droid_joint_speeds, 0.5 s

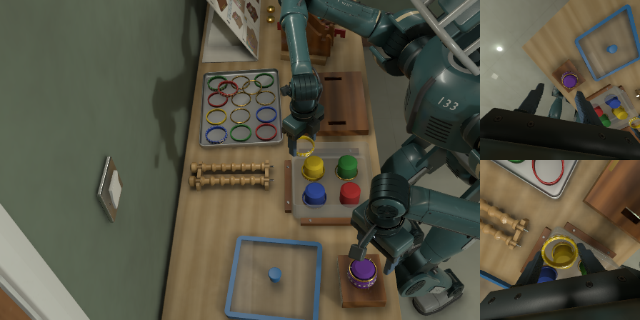R joints 118 37 -113 116 -72 76 -39, 394 -131 93, 1 0 -100, -94 -35 -1, 65. L joints 133 52 -112 90 -65 103 -130, 450 309 247, -1 0 -100, 25 -97 0, 60. Torso joints 255. Base. Camera 816 716 1209, -17 -60 -78, -92 37 -8

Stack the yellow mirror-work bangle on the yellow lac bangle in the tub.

[-0.04, -0.21, 0.03, -0.01, 0.01, -0.08, 0.19, 0.46, 0.00, 0.00, 0.00, -0.01, 0.00, 0.01, 0.00, 0.45, -0.002, 0.000, 0.000, 0.000]
